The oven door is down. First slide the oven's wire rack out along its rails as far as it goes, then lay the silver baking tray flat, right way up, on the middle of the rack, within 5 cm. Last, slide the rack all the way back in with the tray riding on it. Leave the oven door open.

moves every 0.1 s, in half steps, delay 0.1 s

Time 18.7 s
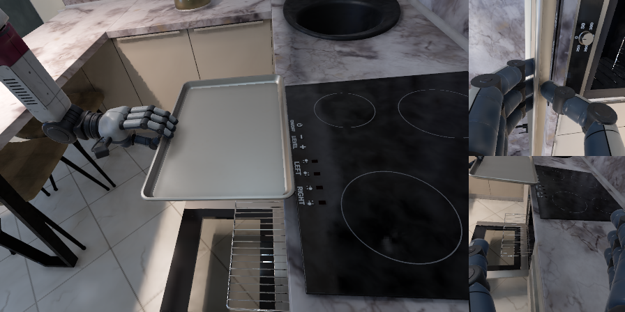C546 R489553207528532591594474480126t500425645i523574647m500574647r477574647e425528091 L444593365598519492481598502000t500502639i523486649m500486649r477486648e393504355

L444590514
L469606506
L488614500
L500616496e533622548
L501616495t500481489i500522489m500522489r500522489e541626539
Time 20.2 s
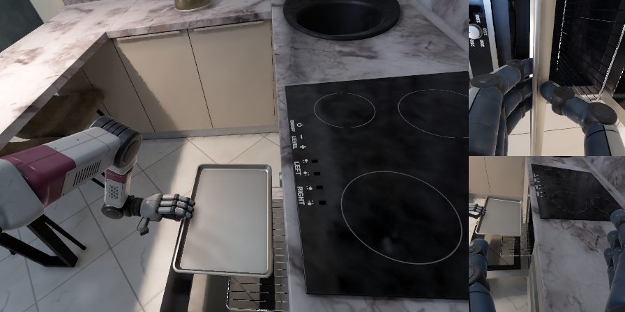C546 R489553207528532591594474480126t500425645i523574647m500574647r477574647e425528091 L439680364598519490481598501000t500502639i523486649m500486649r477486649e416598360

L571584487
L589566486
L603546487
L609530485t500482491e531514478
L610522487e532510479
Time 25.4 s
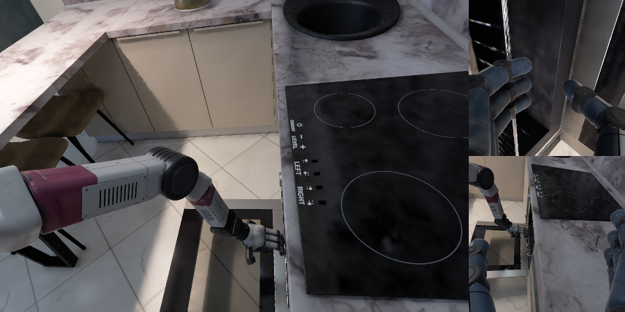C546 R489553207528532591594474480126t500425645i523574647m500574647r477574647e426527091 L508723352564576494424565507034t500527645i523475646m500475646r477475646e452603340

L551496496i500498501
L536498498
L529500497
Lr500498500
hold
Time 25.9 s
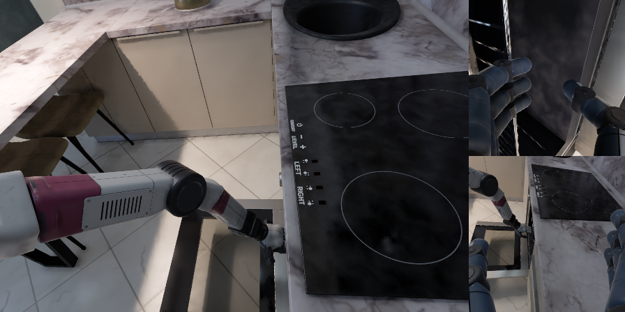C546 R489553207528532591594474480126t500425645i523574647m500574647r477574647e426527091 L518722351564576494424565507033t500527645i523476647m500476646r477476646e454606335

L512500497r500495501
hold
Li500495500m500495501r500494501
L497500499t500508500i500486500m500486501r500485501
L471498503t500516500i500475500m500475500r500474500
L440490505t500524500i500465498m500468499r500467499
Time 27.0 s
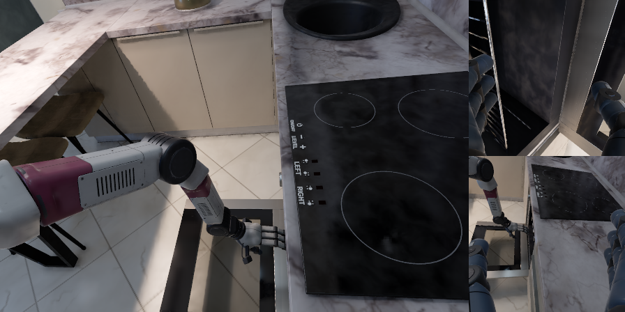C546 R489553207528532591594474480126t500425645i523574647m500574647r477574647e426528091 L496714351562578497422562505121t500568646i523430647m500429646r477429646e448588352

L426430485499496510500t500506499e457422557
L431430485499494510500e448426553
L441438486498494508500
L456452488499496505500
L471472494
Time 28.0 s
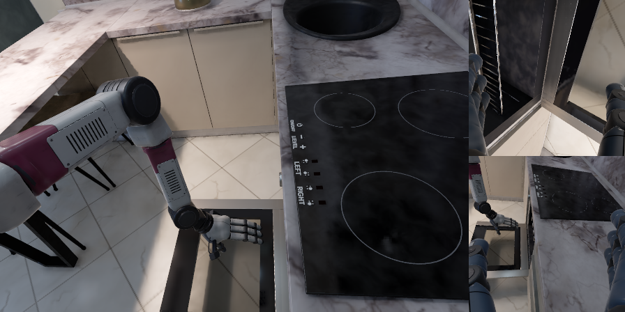C546 R489553207528532591594474480126t500425645i523574647m500574647r477574647e426528091 L476695347555584500416555500126t500576645i523426647m500426646r477426646e435569365

hold
hold
hold
hold
hold
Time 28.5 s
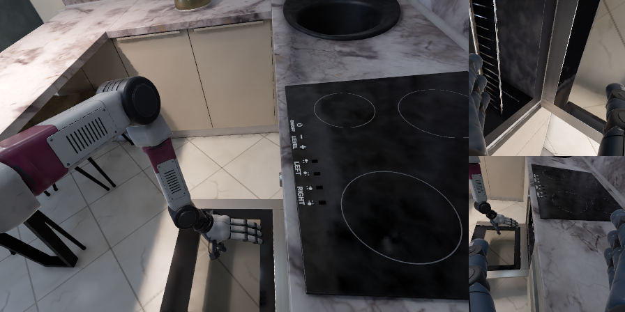C546 R489553207528532591594474480126t500425645i523574647m500574647r477574647e426528091 L476695347555584500416555500126t500576645i523426647m500426646r477426646e435569365

done
